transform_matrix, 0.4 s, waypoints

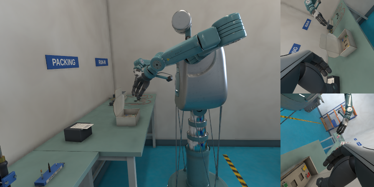R 443 -84 255, 27 21 -94, -22 96 15, 33, tips 15 22 124, 21 70 126, 4 69 125. L 360 353 263, 45 6 -89, -46 87 -17, 29, tips 15 -25 124, 21 -68 125, 4 -71 125. Base. Camera 212 1194 421, 15 -97 -17, -99 -14 -6
right matrix: -0.936 -0.221 0.273 0.443 -0.165 0.963 0.213 -0.084 -0.310 0.154 -0.938 0.255; gripper: 0.033; thumb: 0.015 0.022 0.124; index: 0.021 0.070 0.126; middle: 0.004 0.069 0.125
left matrix: -0.767 -0.455 0.452 0.360 -0.481 0.874 0.064 0.353 -0.424 -0.168 -0.890 0.263; gripper: 0.029; thumb: 0.015 -0.025 0.124; index: 0.021 -0.068 0.125; middle: 0.004 -0.071 0.125
base: 0.000 0.000 0.000

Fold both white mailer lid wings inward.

right matrix: -0.839 -0.453 0.302 0.478 -0.348 0.872 0.344 -0.122 -0.419 0.183 -0.889 0.263; gripper: 0.030; thumb: 0.015 0.024 0.124; index: 0.021 0.069 0.126; middle: 0.003 0.069 0.125
left matrix: -0.860 -0.181 0.477 0.374 -0.219 0.975 -0.025 0.309 -0.461 -0.126 -0.878 0.325; gripper: 0.030; thumb: 0.015 -0.024 0.124; index: 0.021 -0.069 0.125; middle: 0.004 -0.069 0.125
